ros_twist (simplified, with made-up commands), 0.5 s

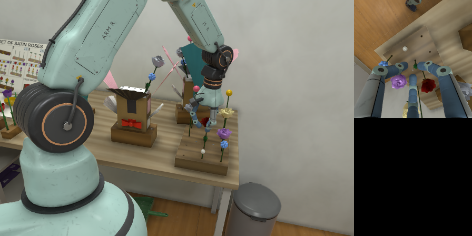R 191 -445 117, 1 3 -100, 100 -3 1, 25, tips 0 -21 146, 17 10 146, -18 10 146. Base. Camera -524 -73 570, 83 -31 -47, -31 -95 7

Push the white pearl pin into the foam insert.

twist: {linear: {x: -0.062, y: 0.026, z: -0.133}, angular: {x: -0.04, y: 0.02, z: 0.07}}
gripper: {position: 0.025}
thumb: {thumb_x: 0.000, thumb_y: 0.000, thumb_z: 0.000}
index: {index_x: 0.000, index_y: 0.000, index_z: 0.000}
middle: {middle_x: 0.000, middle_y: 0.000, middle_z: 0.000}
cmd_vel: {linear: {x: 0.000, y: 0.000}, angular: {z: 0.000}}
